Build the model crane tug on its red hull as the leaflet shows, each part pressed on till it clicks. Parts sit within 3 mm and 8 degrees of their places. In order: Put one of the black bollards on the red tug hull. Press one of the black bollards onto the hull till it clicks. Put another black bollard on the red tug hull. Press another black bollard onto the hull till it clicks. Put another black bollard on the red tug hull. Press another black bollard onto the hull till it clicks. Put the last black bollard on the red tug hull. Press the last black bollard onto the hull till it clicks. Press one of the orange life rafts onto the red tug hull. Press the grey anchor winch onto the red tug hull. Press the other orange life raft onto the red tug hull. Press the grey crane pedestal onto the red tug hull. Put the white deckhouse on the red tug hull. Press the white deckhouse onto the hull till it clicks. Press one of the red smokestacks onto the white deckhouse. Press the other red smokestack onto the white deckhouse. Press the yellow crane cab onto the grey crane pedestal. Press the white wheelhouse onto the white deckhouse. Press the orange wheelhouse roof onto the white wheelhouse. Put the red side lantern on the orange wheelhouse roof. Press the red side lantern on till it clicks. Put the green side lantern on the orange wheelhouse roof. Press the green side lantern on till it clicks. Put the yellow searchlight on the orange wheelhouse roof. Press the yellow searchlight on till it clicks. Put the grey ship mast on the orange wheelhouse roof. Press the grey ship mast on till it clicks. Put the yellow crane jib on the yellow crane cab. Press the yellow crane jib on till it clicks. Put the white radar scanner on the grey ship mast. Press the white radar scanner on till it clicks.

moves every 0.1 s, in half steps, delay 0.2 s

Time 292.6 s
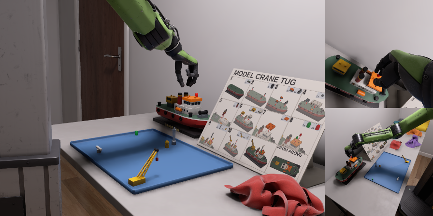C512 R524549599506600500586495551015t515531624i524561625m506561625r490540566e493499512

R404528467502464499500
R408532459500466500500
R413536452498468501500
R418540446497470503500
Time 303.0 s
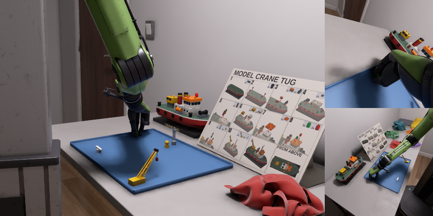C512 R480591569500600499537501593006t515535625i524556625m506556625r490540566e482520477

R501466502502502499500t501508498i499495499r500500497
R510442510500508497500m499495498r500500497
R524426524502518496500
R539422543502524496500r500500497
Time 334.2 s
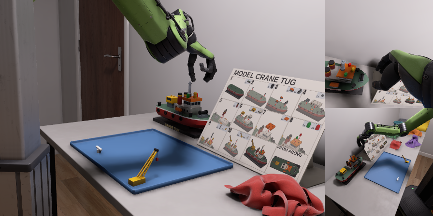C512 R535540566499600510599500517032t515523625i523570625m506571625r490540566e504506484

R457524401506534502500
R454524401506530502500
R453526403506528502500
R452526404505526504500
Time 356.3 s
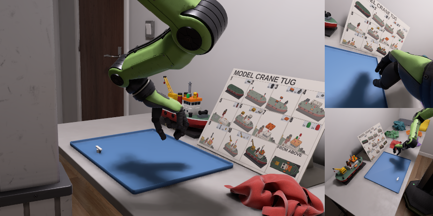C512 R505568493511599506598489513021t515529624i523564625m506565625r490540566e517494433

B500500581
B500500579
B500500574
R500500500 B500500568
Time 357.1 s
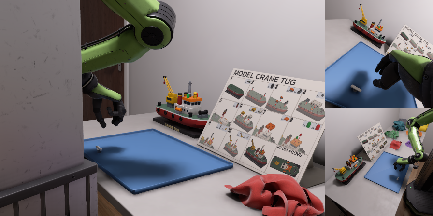C512 R459568521507599510584489553021t515529624i523564625m506565625r490540566e495494471

R502500498 B500500515
R504500498
hold
hold
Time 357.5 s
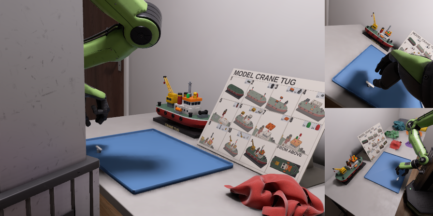C512 R448568524506599511579489560021t515529624i523564625m506565625r490540566e488494478

hold
hold
R506524500496502502500
R512552499494502504500
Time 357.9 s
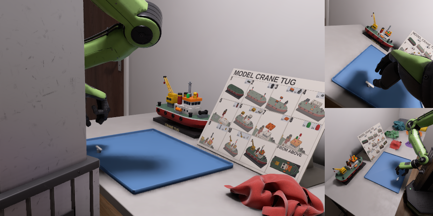C512 R449568524506599511579489560021t515529624i523564625m506565625r490540566e488494478

R516572499492502506500
R514576499492502508500
R510568501492502506500
R504552500494502504500
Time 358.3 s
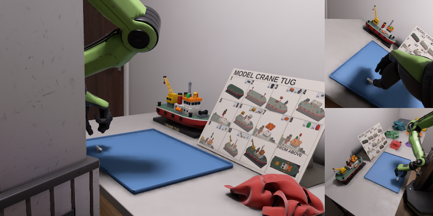C512 R451577524504600507580493560021t515529624i523564625m506565625r490540566e487498475

R500534500496502504500
R498524500
hold
R500504500500500500500
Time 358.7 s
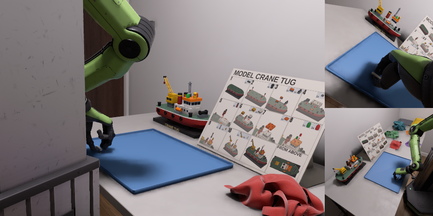C512 R452589523501600501581498559021t515529624i523564625m506565625r490540566e483503471

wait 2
Rt500504500i500497500m500497500
Ri500496500m500496500
Rt500504500m500496500
Rt500504500i500496500m500496500
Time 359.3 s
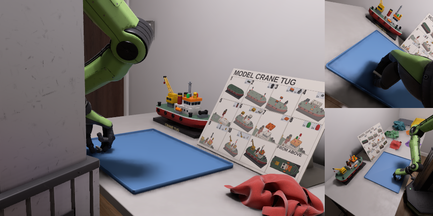C512 R452591523500600501581499559020t515529624i523564625m506564625r490540566e482504471

Rt499504500i500496500m500496500
Rt499504500i500496500m500496500
Rt500504500i500496500m500496500
Rt500501500i500499500m500499500
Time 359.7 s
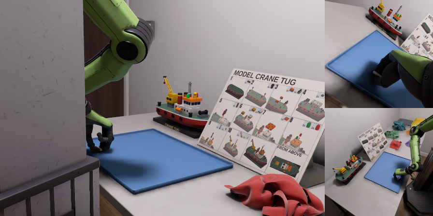C512 R452591523500600501581499559010t515534624i523559625m506559625r490540566e482504471

Rt500506498i500498499m500498499r500500499
Rt500510496i499496498m500496497r500500497
R502496502
R500474502502496498500t501510497i499495499m500495498r500500497
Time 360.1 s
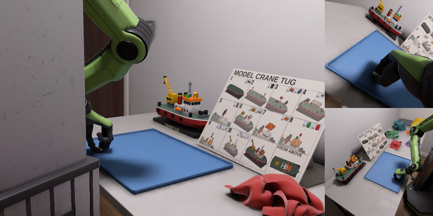C512 R452591523500600501581499559008t515535625i524557625m506558625r490540565e482504471

R500450508506494494500r500500497
R494438538511496491500
R486440569513498487500r500500497
R478450593513504489500
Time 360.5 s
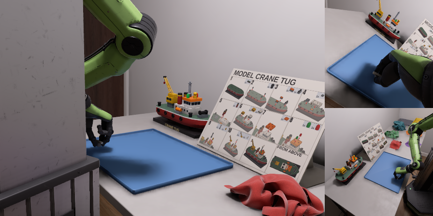C512 R452582526504600505579494561006t515536624i524557626m507558625r490540561e485500475

R478460601513510491500r500501497
R482462605514516493500
R490462604512520493500
R496458604510524493500r500501498
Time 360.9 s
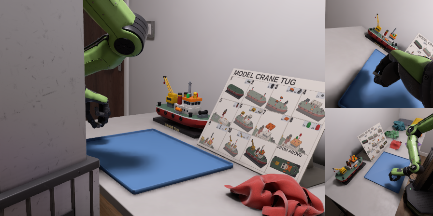C512 R447573547511598514582483554006t515536624i524557626m507558625r490541558e476501485

R502454604510528495500
R504452600508534496500
R509450591504536498500r500501499
R511448579500538500500
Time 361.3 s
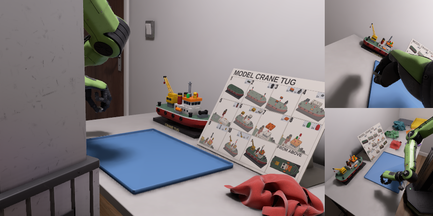C512 R447566566518597518589477538006t515536624i524557626m507558625r490542556e465502494

R516450565498538502500
R517452553498538506500
R518452541496536508500
R516452531493536510500
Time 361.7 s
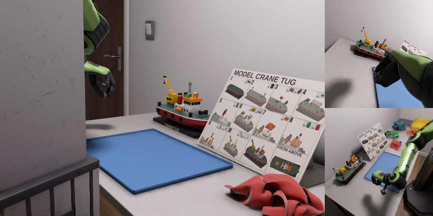C512 R449556582521597511597478513006t515536624i524557626m507558625r490543555e449498507

R517454523493534514500
R517456513491534515500
R518458505491532515500
R516460507497526518500
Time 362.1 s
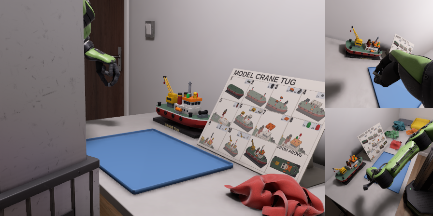C512 R453546588514599502598486488006t515536624i524557626m507558625r490543555e437488518

R509466511501520518500
R506478508
R502492502502504504500
R500500500500500500500
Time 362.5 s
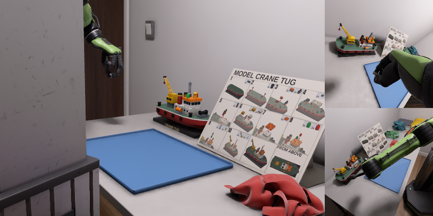C512 R455539590501600498596498471006t515536624i524557626m507558625r490543555e432474525

hold
hold
B500500492
B500500478
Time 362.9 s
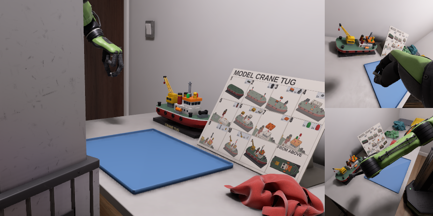C512 R455538590501600498596498471006t515536624i524557626m507558625r490543555e432473526

B500500461
R506500498 B500500447
B500500436
R506500500t502509498i499495498m499494498 B500500430
